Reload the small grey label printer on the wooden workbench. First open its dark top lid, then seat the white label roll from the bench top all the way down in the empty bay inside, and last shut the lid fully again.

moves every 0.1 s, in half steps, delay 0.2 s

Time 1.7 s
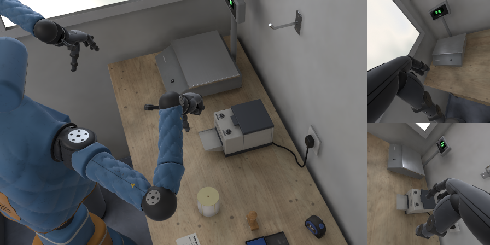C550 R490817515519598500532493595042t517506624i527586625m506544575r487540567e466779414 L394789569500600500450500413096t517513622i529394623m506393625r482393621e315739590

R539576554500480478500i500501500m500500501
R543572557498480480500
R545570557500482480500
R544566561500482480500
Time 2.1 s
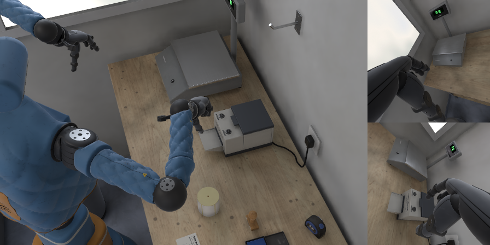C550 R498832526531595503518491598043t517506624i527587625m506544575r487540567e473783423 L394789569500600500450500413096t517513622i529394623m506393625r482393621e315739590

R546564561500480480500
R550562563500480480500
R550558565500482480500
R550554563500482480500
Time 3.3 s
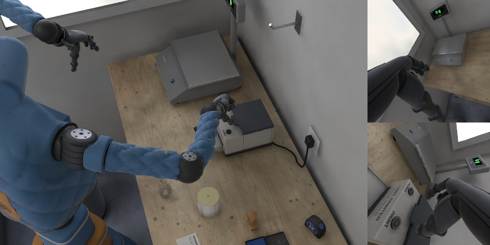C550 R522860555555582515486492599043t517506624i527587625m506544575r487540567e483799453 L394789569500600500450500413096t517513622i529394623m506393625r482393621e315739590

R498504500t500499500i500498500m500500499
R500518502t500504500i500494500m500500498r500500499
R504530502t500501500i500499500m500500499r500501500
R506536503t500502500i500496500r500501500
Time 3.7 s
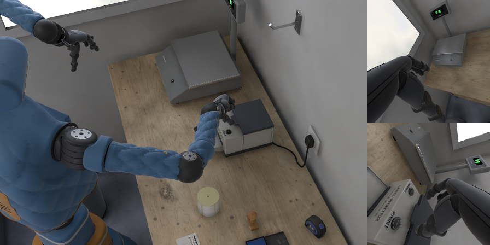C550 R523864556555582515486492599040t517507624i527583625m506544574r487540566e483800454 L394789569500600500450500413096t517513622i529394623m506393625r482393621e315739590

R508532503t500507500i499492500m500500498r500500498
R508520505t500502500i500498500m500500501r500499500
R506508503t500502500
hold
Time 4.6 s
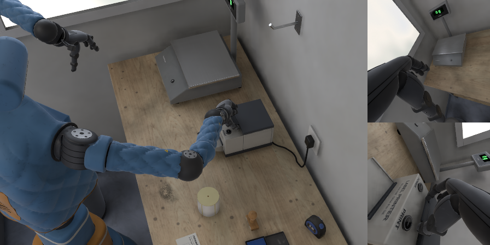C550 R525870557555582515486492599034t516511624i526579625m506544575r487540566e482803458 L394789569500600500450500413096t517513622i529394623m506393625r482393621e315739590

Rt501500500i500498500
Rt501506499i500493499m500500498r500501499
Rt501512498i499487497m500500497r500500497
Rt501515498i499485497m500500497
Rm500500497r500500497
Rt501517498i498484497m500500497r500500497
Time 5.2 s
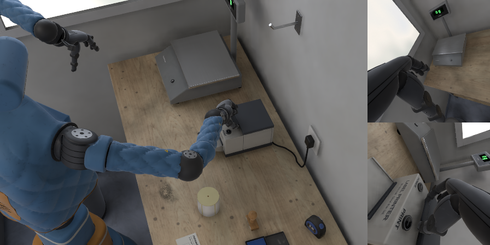C550 R525870557555582515486491599029t516514623i526574625m506544572r487540564e482803457 L394789569500600500450500413096t517513622i529394623m506393625r482393621e315739590

Rm500500497r500500497
R496496500500500498500m500500497r500500497
hold
Rm500500497r500501497
R498492500
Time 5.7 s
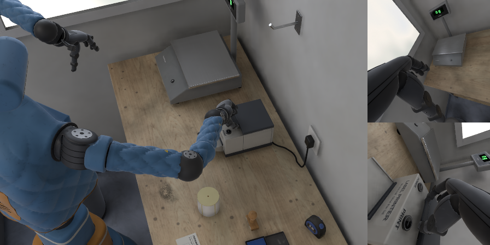C550 R525870557556582515486491599028t516514623i526574625m506544568r487540559e482804457 L394789569500600500450500413096t517513622i529394623m506393625r482393621e315739590

R500476500500500498500m500500497
R504454500501500494500r500501499
R514430503503500490500
R526416505503500486500
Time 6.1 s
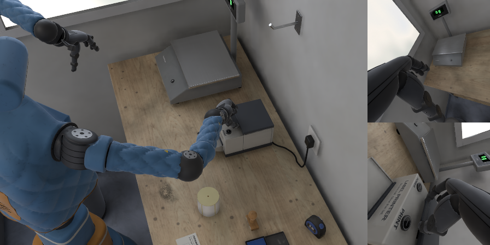C550 R526867557556581515486491599028t516514623i526574625m506544565r487541557e483802456 L394789569500600500450500413096t517513622i529394623m506393625r482393621e315739590

R537416508503500486500
R549424511503500486500
R559430514503500486500
R567440517503500486500
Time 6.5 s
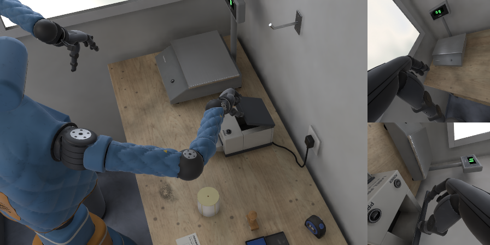C550 R534849559564575518485490598028t515514623i526574625m506544564r487542557e483798456 L394789569500600500450500413096t517513622i529394623m506393625r482393621e315739590

R573452517503500486500
R576464520501500486500
R580478520501502486500t504516498m500501499r500501500
R578488520503502486500t503511499i499489498
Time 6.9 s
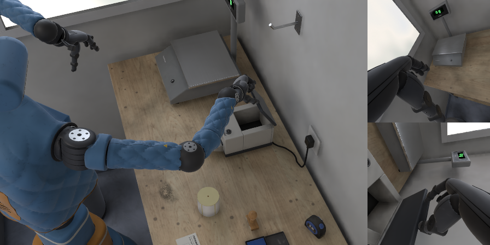C550 R551839563571568519484489598028t515514623i526574625m506544564r487542557e484796465 L394789569500600500450500413096t517513622i529394623m506393625r482393621e315739590

R561496514503500488500t501503500i500497500m500499500r500500499
R541500508501500490500t499500500i500501500m500499501r500499500
R518498502t499499500i500501500
Rt500498500i500501500
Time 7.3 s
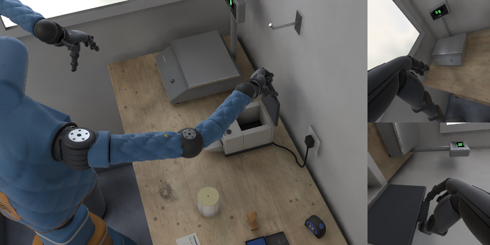C550 R564838567575563520483488598030t515513624i526575625m506544564r486542556e483799478 L394789569500600500450500413096t517513622i529394623m506393625r482393621e315739590

Rt500497500i500502500
Rt501494500i501507500m500500502r500500502
R496496500i501509500m500500506r500499505
Rt501497500i500506500m500499507r500499505
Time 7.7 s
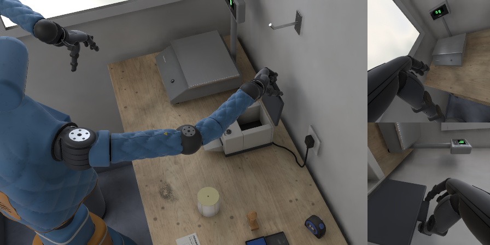C550 R566838567576562520483489598034t515511624i526578625m506544564r487542557e482799479 L394789569500600500450500413096t517513622i529394623m506393625r482393621e315739590

Rt501500500i500501500m500500506r500499506
R484486496t501495500i500504500m500500505r500500505
R469472493t501497500i500502500r500500504e509470467
R459468486500504502500t501494500i501506500e509468455
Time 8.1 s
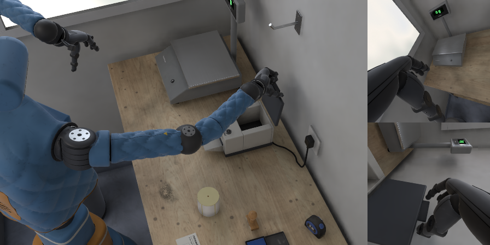C550 R565837567576562520483489598042t516506624i527586625m506543573r487540564e483799478 L394789569500600500450500413096t517513622i529394623m506393625r482393621e315739590

R454478477499510506500t500491500i501510500e505484452
R452482475499514508500t500486499i501514499
R449488467499518510500t500487498i501513498
R440498454499526514500
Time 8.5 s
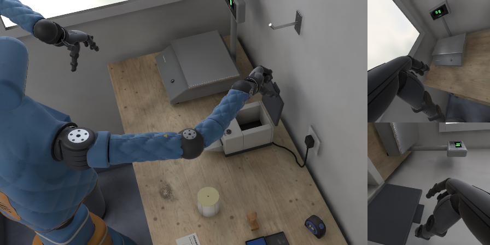C550 R556833563575564515490489599059t517495624i528598625m506543574r487540566e484794467 L394789568500600500450500413096t517513622i529394623m506393625r482393621e315739590

R436506435500528518500
R438516421504526521500
R438524413506524523500
R439526411506524523500
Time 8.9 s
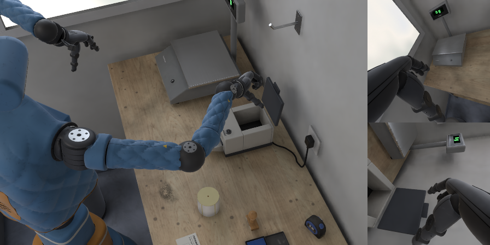C550 R545834552570572503507488599070t517488622i529605624m506543575r487540566e483793452 L394789569500600500450500413096t517513622i529394623m506393625r482393621e315739590

R441526412506524523500
R440526414506524523500
R439528411504522522500
R439530409504522522500
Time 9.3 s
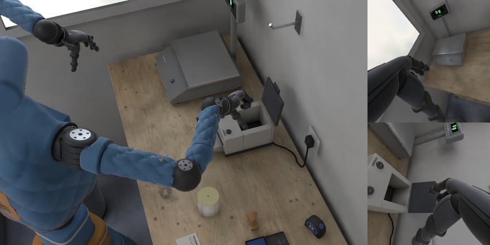C550 R531841530556583495529486595071t517487622i529605624m506543575r487540566e479789435 L394789569500600500450500413096t517513622i529394623m506393625r482393621e315739590

R441530410506524523500
R441528410506524523500e464476440
R441528412504522522500
R441528412504522522500
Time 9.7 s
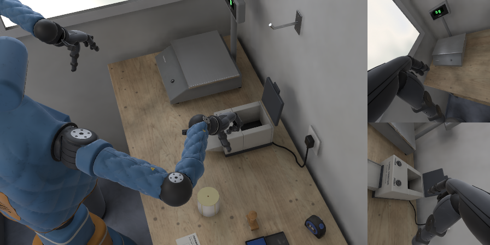C550 R518848510541591490547489588071t517487622i529605624m506543575r487540566e471783421 L394789569500600500450500413096t517513622i529394623m506393625r482393621e315739591

R443534412504524522500
R444542416506524523500
R448552422506522519500
R453560431505518513500e471498471
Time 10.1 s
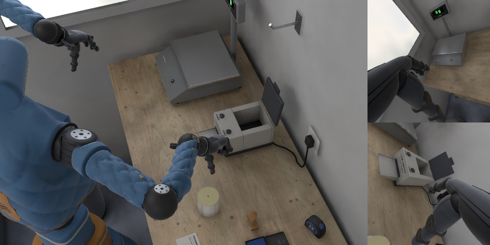C550 R507855494525596488561494579071t517487622i529605624m506543575r487540566e462777410 L394789569500600500450500413096t517513622i529394623m506393625r482393621e315739590

R463556448505514509500e480512480
R475544465503510506500
R484528480502506504500
hold
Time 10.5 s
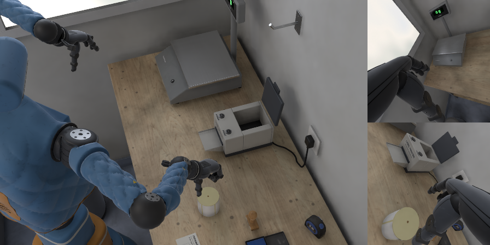C550 R498868480515598490571497571071t517487622i529605624m506543575r487540566e457778405 L394789569500600500450500413096t517513622i529394623m506393625r482393621e315739591

hold
hold
hold
hold
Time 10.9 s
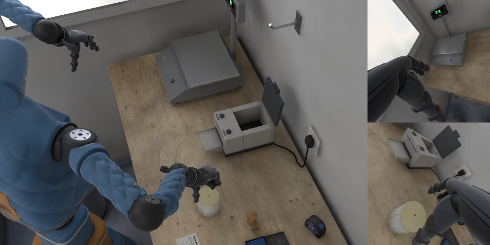C550 R497870479514599490572497569071t517487622i529605624m506543575r487540566e457778405 L394789569500600500450500413096t517513622i529394623m506393625r482393621e315739591

hold
R496494498
hold
hold
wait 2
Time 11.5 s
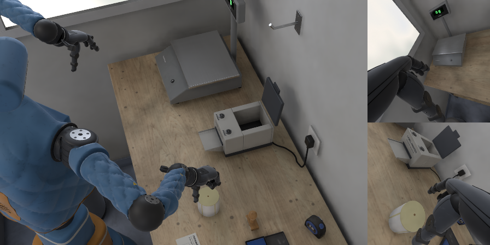C550 R497870479514599490572497569071t517487622i529605624m506543575r487540566e457778404 L394789569500600500450500413096t517513622i529394623m506393625r482393621e315739591

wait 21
R496514500t500503501i500497501
R498532500
R498546500
R498550498t500507501i500495501
R498544498t500508501i499493501
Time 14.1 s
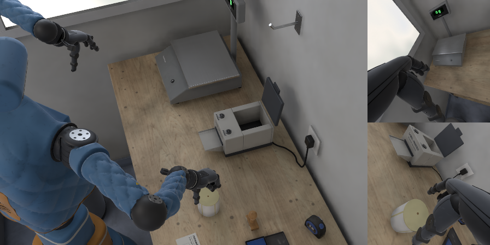C550 R497876479514599489572497569067t517490623i529603624m506543575r487540566e460781407 L394789569500600500450500413096t517513622i529394623m506393625r482393621e315739591

R498532500t500507500
R496516500t500505500i500496500
Rt500504500i500497500
Ri500497499
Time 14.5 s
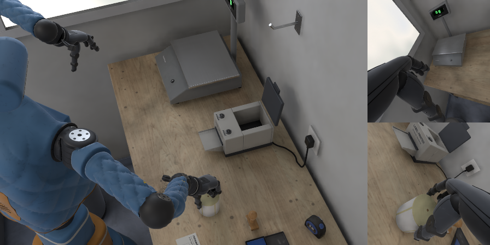C550 R497884479514599490572497570054t517499623i528595625m506543575r487540566e463784410 L394789569500600500450500413096t517513622i529394623m506393625r482393621e315739591

Rt500501500i500497499
Rt500503500i500501500
Rt500510501i500493501m500500499r500500499
Rt500518501i499485502m500500497r500500497
Rt501522500i499480500
Rm500500497r500500497
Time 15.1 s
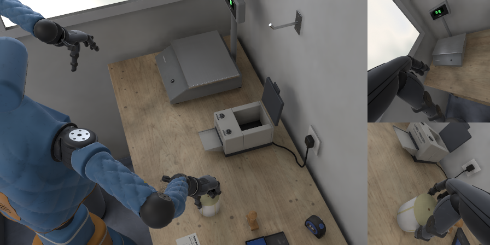C550 R497884479514599490572497569050t516502624i528593625m506543573r487540565e463784410 L394789569500600500450500413096t517513622i529394623m506393625r482393621e315739591

R498498500i498480500m500500497r500500497
Rt503521500m500500497
Rm500500497r500500497
R498494498
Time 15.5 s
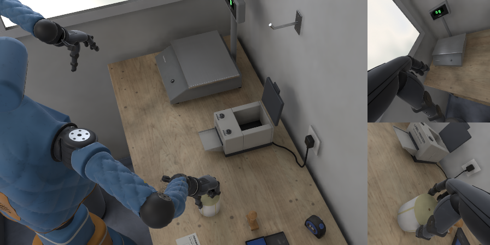C550 R497884479514599490572497569049t515502624i528592625m506543569r487540561e463784410 L394789569500600500450500413096t517513622i529394623m506393625r482393621e315739591

R498476500m500500497r500501497
R498454500
R496424500
R496400500m500501498r500501499
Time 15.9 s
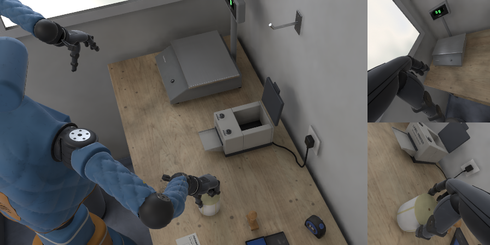C550 R497878479514599490572498569049t516503624i528592625m506544566r487541558e461782408 L394789569500600500450500413096t517513622i529394623m506393625r482393621e315739591

R496388500e458456474
R498388504
R510398521
R522416542
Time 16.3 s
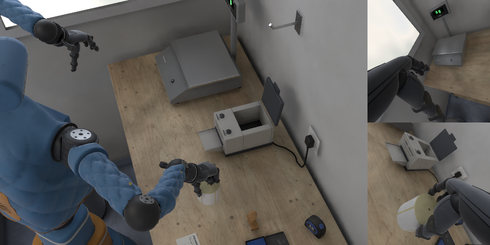C550 R497858479514598489572497569049t516503624i528592625m506544564r487542557e452772402 L394789569500600500450500413096t517513622i529394623m506393625r482393621e315739591

R539450568 L498498500
R549482587
R553498596
R551500596
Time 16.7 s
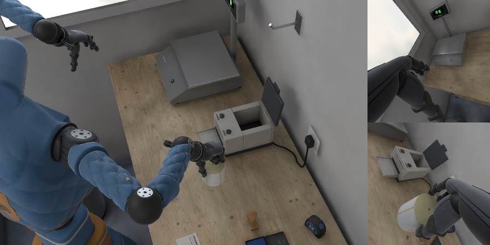C550 R507847495513599489572498570049t516503624i528592625m506544564r487542557e461773409 L394789569500600500450500413096t517513622i529394623m506393625r482393621e315739591

R549500595
R551498596t504521500m500501499r500501499
R553498596
R553500596
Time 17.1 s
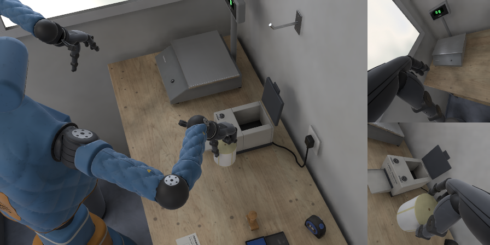C550 R517848514513599489572498570049t516503624i528592625m506545564r486543557e475785427 L394789569500600500450500413096t517513622i529394623m506393625r482393621e315739590

R551500594
R551500594e528536605
R553498596e521528611
R553498594
